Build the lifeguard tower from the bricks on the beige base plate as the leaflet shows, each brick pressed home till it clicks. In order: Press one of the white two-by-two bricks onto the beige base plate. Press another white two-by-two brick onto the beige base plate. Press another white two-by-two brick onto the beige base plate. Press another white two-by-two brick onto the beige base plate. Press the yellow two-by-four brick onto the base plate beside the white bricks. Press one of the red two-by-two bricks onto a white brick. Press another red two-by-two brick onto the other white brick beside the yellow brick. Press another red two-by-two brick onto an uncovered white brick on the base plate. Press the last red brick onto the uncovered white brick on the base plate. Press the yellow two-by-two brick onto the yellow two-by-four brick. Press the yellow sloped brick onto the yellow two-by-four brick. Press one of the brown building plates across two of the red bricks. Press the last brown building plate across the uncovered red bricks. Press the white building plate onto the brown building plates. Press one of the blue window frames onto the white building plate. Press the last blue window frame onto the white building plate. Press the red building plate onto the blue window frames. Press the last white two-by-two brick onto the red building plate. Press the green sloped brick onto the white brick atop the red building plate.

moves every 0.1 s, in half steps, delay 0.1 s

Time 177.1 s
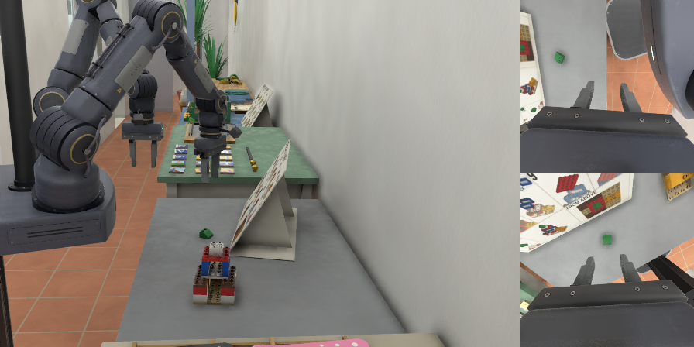C517 R467613586500600499458499409046e440499535 L418602586500600500400500499046e377486621

R493592505
R495594503
R495588503e525558537
R496578501
R498564498
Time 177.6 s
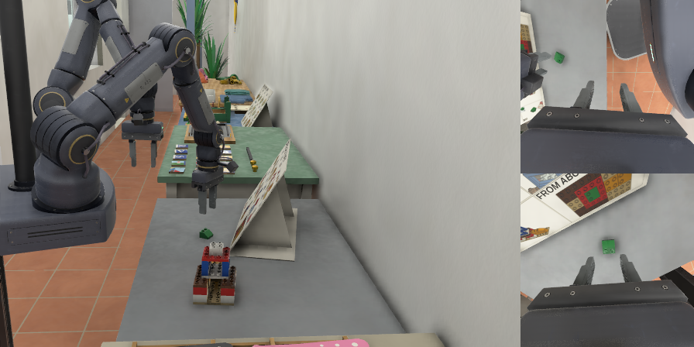C517 R465638588500600500458499409046e446513547 L418602586500600500400500499046e377486621

R498546498
R498526500
R498510500
hold
hold
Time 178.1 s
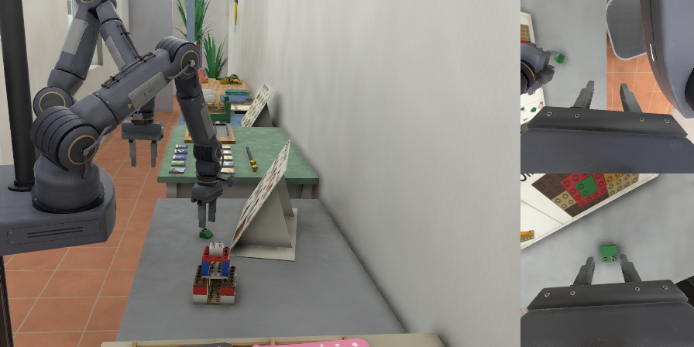C517 R465647588500600500458500409046e448521552 L418602586500600500400500499046e377486621

hold
hold
R501498496 L500500498
L501500496
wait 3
R494514497
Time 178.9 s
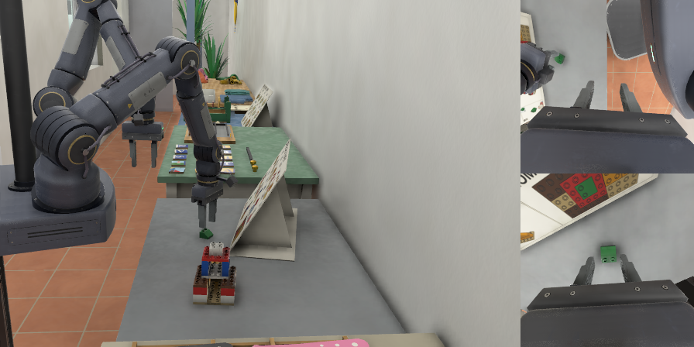C517 R465647588500600500458500409046e449520551 L418602586500600500400500499046e378486621

R493530495
R497536495
R498532498
R498522500
R498512500
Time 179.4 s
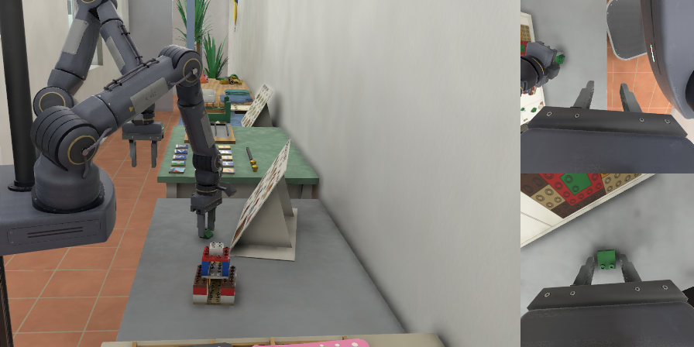C517 R464655587500600500458500409046e450525554 L418602586500600500400500499046e378486621

R500504498
R500502498
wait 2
R498498500500500500460
R498498498500500500460
R498498498500500500460
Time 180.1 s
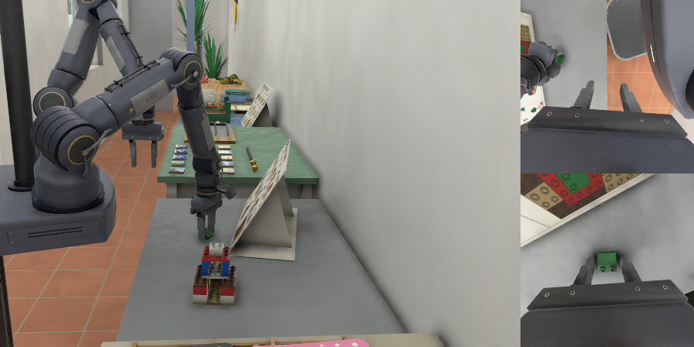C517 R465656587500600500458500409046e450527555 L418602586500600500400500499046e378486621

hold
R498498500500500500467
hold
R498496500
R498484498500498500500
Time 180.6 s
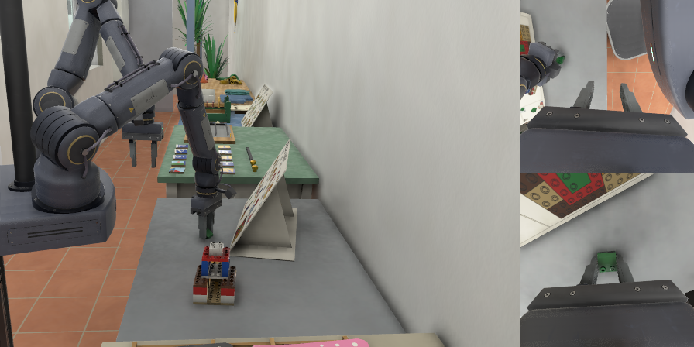C517 R465656587500600500458500409031e450527555 L418602586500600500400500499046e378486621

R501470496500494500500
R505458495500484498500
R510454490500474500500
R518450483500466500500
R525450476500462500500
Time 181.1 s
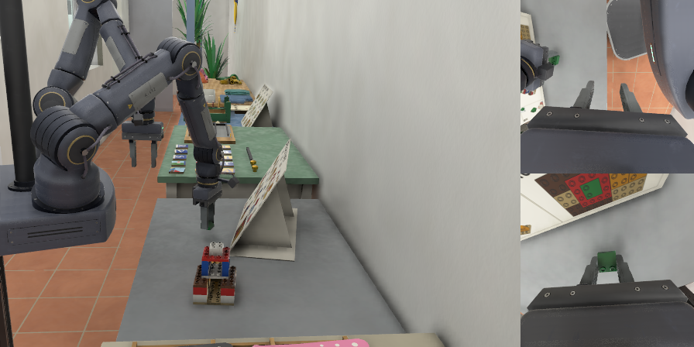C517 R466647586500600500471500404031e450521550 L418602586500600500400500499046e378486621

R528454469500462500500
R530458463500462500500
R525464456500462500500
R520468449498462500500
R514474446500462500500
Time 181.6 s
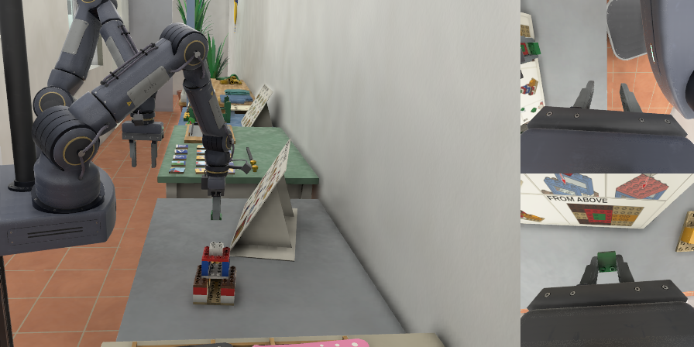C517 R474635576500600500507500400031e455513536 L418602586500600500400500499046e378486621

R511478443500462500500e518484438
R509480441500462500500
R507480440498464500500
R505482440498464500500
R503484440500462500500
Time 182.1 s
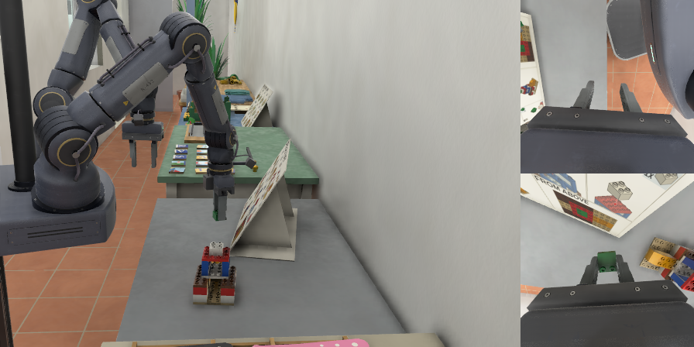C517 R477630561501600500541500409031e458507520 L418602586500600500400500499046e378486621

R503484440500462502500
R503484440500462500500
R502486437500462500500
R500486439498462500500
R500486437498462500500
